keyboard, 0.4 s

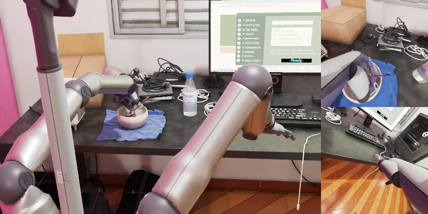R 323 837 1342, -1 100 -2, 66 3 75, 33, tips 61 114 82, 33 159 106, 5 170 111, -22 160 106. L -119 849 1759, 60 79 8, 46 -26 -85, 0, tips 16 -43 112, 23 -55 113, 6 -32 79, -11 -28 70. Camera 1675, -2 43 90, 100 5 0

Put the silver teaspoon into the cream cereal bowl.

R> x1 L> f15 w2
